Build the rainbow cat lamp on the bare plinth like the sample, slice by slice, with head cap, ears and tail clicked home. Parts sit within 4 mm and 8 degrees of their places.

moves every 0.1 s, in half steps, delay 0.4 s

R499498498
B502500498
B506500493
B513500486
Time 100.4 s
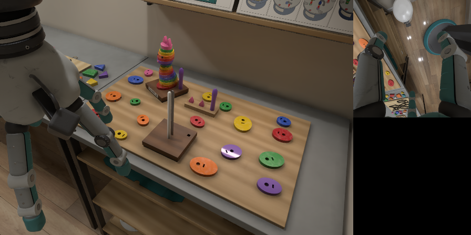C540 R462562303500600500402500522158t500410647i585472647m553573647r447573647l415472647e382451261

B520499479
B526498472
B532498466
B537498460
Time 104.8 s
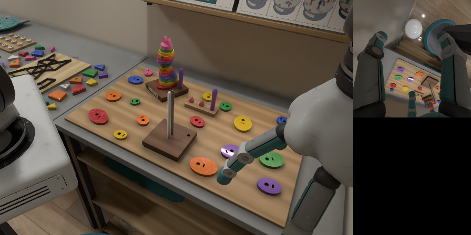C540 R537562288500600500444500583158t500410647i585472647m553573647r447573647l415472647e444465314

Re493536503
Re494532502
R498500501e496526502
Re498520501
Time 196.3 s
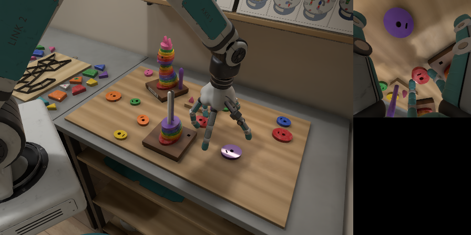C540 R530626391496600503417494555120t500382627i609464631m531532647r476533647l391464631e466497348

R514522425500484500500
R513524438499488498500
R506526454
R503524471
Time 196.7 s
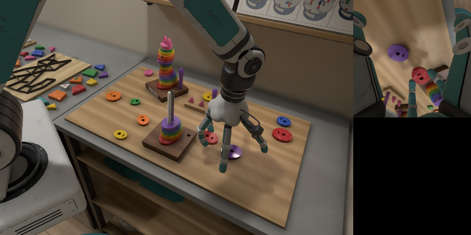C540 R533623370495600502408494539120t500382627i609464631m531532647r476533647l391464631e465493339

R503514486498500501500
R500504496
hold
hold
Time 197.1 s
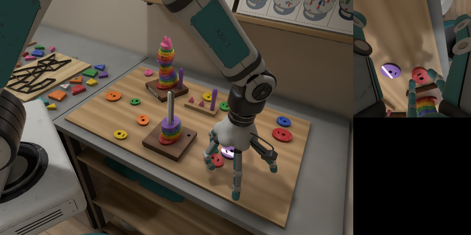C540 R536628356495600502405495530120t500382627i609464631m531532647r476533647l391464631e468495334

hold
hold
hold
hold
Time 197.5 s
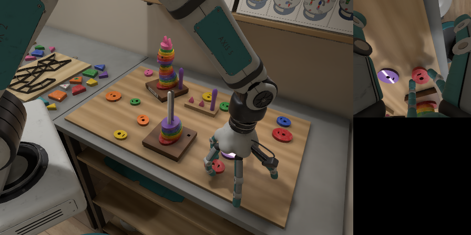C540 R536630355495600502405494530120t500382627i609464631m531532647r476533647l391464631e470495334

R498498501
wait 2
R499498498
R499504498
R499516498
R499522498
R499518498
R497512499
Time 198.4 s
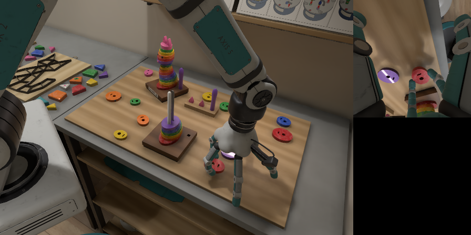C540 R536630355495600501405495530120t500382627i609464631m531532647r476533647l391464631e470495334

R497508499
hold
R499500498
hold
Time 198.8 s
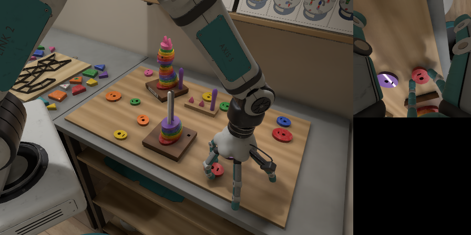C540 R536635355495600501405494530120t500382627i609464631m531532647r476533647l391464631e472497335

hold
hold
Rm507510501r493509501
hold
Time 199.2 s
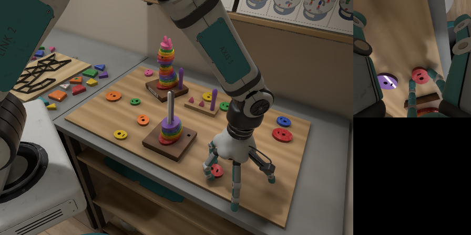C540 R536636355495600501405495530120t500382627i609464631m531532647r476533647l391464631e473498335

Rm507510501r493510501
Rm505509499r493509500
Rm501508499r495507499
Rm499507498r496506498
Rm498504499r497504499
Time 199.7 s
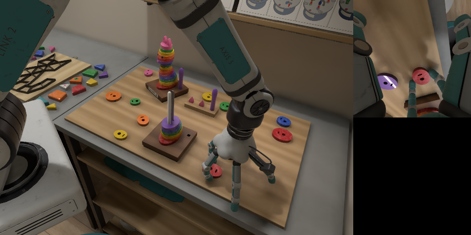C540 R536636355495600501405495530128t500382627i609464631m535538648r473538648l391464631e473498335

Rm498502499
hold
hold
Rm505508500r494508499
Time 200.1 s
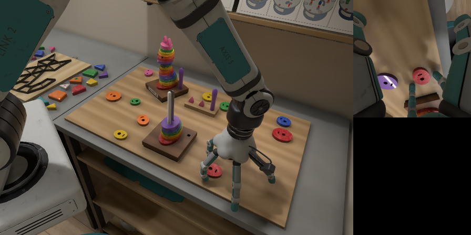C540 R536635355495600501405495530142t500382627i609464631m538547647r466547648l391464631e473498335

hold
Rr494508500
Rm503504500r497504500
hold
Rm501501500
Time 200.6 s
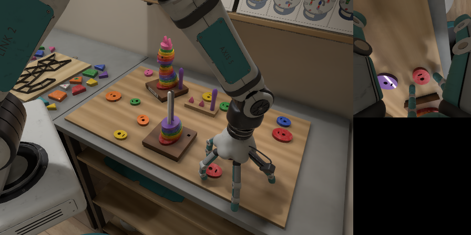C540 R536635355495600501405495530149t500382627i609464631m538552647r462552647l391464631e473498335

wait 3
R497486499502510499500
R497474497502522499500
R496466495500534500500
R493464494500546500500
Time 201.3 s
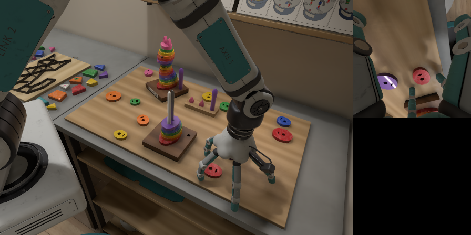C540 R536636355495600501405495530158t500382627i609464631m542558647r458558647l391464631e473498335

R488464492501558502500
R482466488501566502500
R480472484500570500500
R477478482500570500500
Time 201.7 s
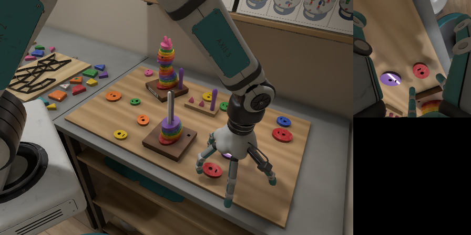C540 R535630355496600503413495548158t500382627i609464631m542558647r458558647l391464631e470495334

R474484481501570502500
R472490479503570501500
R470498480502570499500
R470506480500568500500
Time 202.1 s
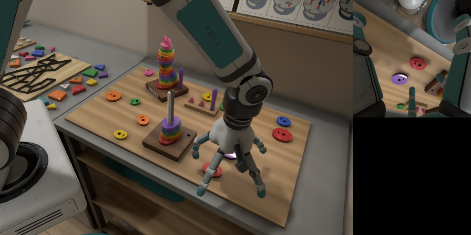C540 R532624352497600505447494584158t500382627i609464631m542558647r458558647l391464631e463491331

R471514484500564500500
R475520487501560502500
R480522489500550500500
R485522491500540500500
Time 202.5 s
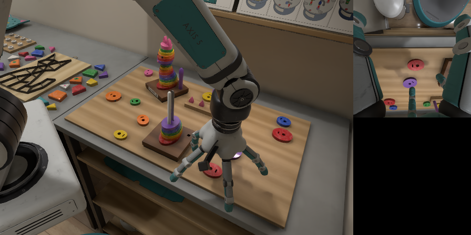C540 R526622348501600507497493600158t500382627i609464631m542558647r458558647l391464631e457487328

R489522494502530499500
R494518496502522499500
R497510497
R497504499
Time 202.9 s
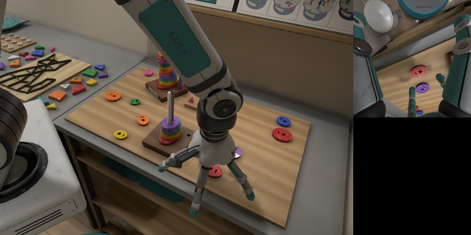C540 R521627346503600506538493592158t500382627i609464631m542558647r458558647l391464631e455487328

R497500499500500500500
hold
R500500500
R502512499500498500500
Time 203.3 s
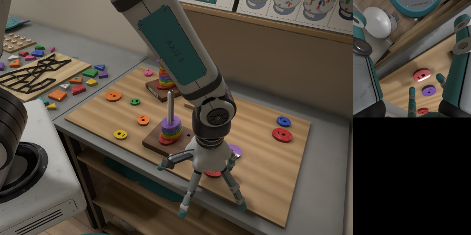C540 R520630345504600507550492586158t500382627i609464631m542558647r458558647l391464631e456487328

R503524497
R503524497500498500500
R499518498
R497510499
R497504499
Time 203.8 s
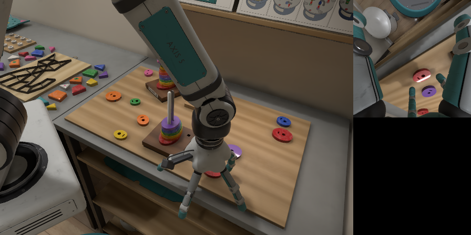C540 R520632345504600507549492587158t500382627i609464631m542558647r458558647l391464631e458488328

R499502498
R499500498
hold
hold
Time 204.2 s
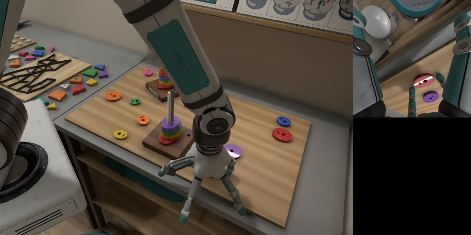C540 R521636345504600507548492587158t500382627i609464631m542558647r458558647l391464631e461490329

Rm492489501r508489501
hold
Rm492489500r508489500
Rm492489500r507490500
Rm491489499r508489499
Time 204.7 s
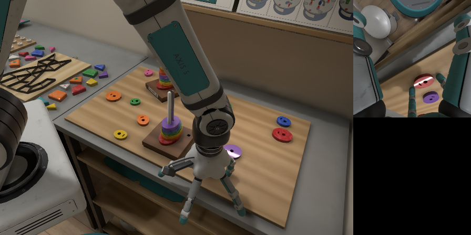C540 R521636345504600507548492587158t500382627i609464631m542558647r458558647l391464631e462490329

Rm491490499r509489499
Rm489491498r510491498
Rm487493498r512494498
Rm485495498r514497498
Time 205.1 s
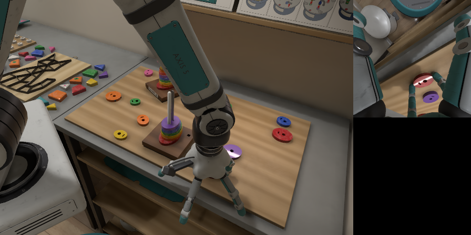C540 R521636345504600507548492587142t500382627i609464631m536548647r465547647l391464631e462490329

Rm485495498r513498498
Rr512499498
Rr512500498
R499496498
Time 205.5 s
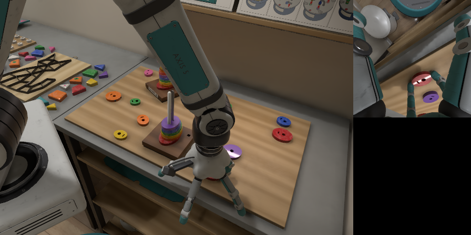C540 R521636345504600507548492587134t500382627i609464631m535542647r466540647l391464631e462490329

R497482499500496500500
R496466502500490500500
R494448507500482500500
R492436512500474500500
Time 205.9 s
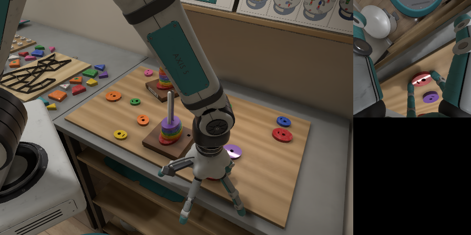C540 R521636345504600507549492587134t500382627i609464631m534541647r466540646l391464631e462490329

R489426520502462499500
R486420523502452499500
R487420525503446501500
R488424527503444501500
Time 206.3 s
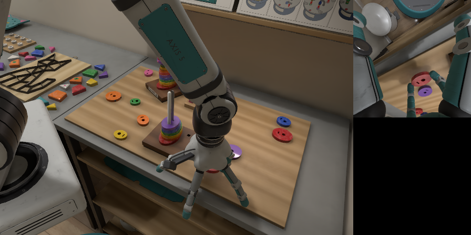C540 R520628346503600507540492592133t500382627i609464631m533540646r465542646l391464631e456487328

R488426529504444500500
R488428527504444500500
R488428527503442501500
R487428530503442501500
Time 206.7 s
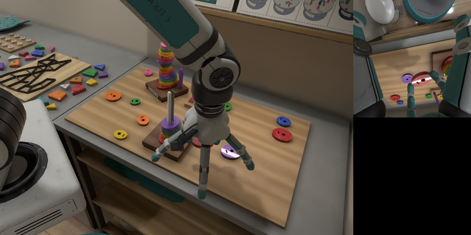C540 R517611352501600509504491600133t500382627i609464631m533540646r465542646l391464631e443483326

R486430534503444503500
R486432539503444503500
R483436542502448504500
R481442547501454502500
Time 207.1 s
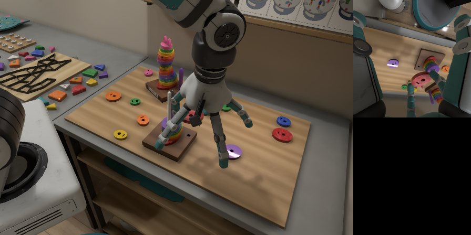C540 R514595358496599510461489592133t500382627i609464631m533540646r465542646l391464631e435481325

R478460551503462501500
R477480549503470503500
R482500540501480502500
R488512527501488502500
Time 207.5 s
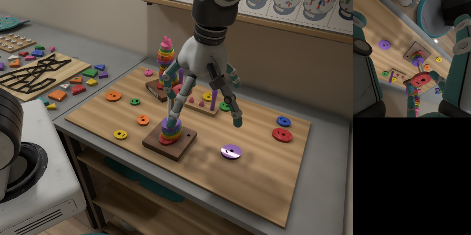C540 R511581367490599509429487569133t500382627i609464631m533540646r465542646l391464631e431480324

R492512512
R496504502
R499498498502500499500
R501498497
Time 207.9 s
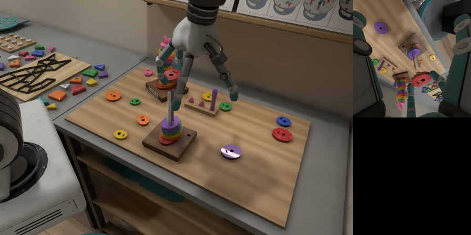C540 R507578377488599507416486553133t500382627i609464631m533540646r465542646l391464631e431481326

R500500496500500500500
R500502496
R499510494501504502500
R498522490502508504500
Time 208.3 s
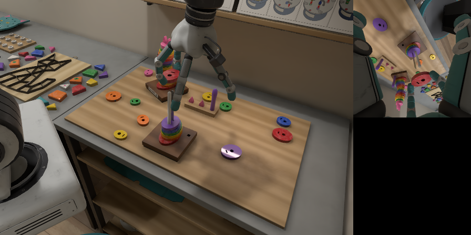C540 R506579379488599508415485551133t500382627i609464631m533540646r465542646l391464631e431481326

R499530492502506504500
R498530496
R497526499
R499520498
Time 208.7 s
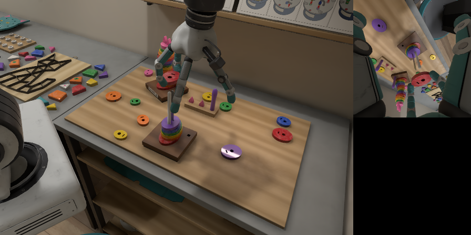C540 R506581378487599508417484553133t500382627i609464631m533540646r465542646l391464631e432481326

R499516498
R499514498
R499514498
R499516498
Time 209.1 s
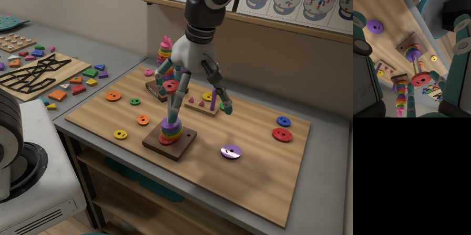C540 R506588377486599509418483554133t500382627i609464631m533540646r465542646l391464631e434481328

R499532498
R499548498
R501562497
R501568497
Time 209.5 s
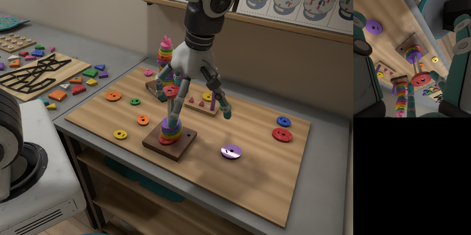C540 R506591377486599509418483554133t500382627i609464631m533540646r465542646l391464631e436481328

R498564496
R499554498
R499540498
R499530498
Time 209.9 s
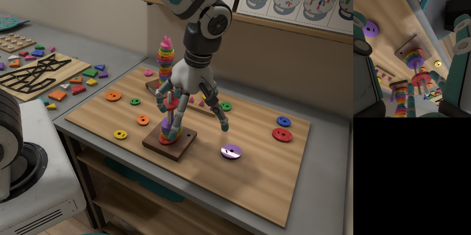C540 R506603377485599509418483554134t500382627i609464631m533540646r465542646l391464631e441483331

R498520496
R498512496
hold
R499500498
